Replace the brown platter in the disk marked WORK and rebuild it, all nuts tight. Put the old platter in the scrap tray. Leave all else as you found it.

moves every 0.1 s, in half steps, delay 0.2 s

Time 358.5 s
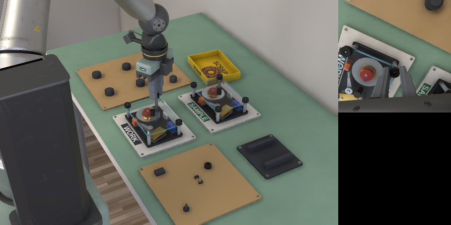C537 R488704537500600501572500569017e431581510

R499502498498618501500
R499502498499620498500
R499502498499620498500
R499502498498620501500e461542528
R499502498498612501500
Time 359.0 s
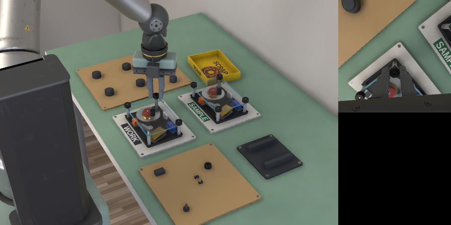C537 R488704537500600501594500465017e420589517

R499502498499570498500
hold
R499502498498504501500
hold
hold
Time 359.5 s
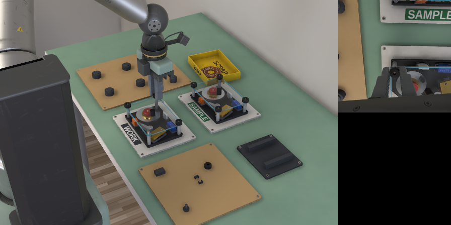C537 R488704537500600501554500416017e416594520

R499502498500490500510
R499500498500474500508
R500500500498438501500
R500500500498402501500
R500500500500388500500
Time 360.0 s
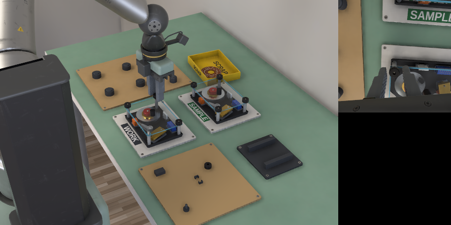C537 R488704537500600500566500425025e418592519

R500500500500386500500
R501500502500384500500
R501500502501382502500
R500498500501384502500
R500498500500384500500e532478477
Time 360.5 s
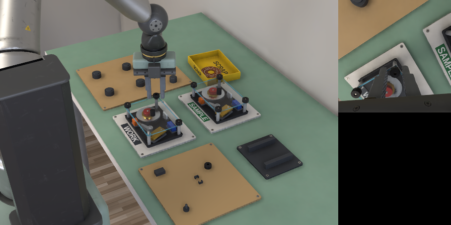C537 R488704537500600500598500522025e427583512

R499500498500384500500
R500502500501384502500
R502500499501384502500
R500500500500384500500
R500500500500384500500
